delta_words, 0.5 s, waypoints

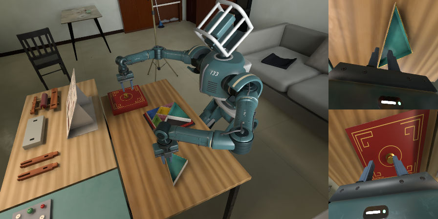R -318 736 1162, 1 100 -1, -93 0 -38, 52. L -48 786 573, 0 100 1, 96 -1 27, 24. Base. Camera 858, -5 63 77, 100 8 0

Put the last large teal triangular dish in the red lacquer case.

R left 34 down 12 away 14 tipaway 0 L right 0 B500500500
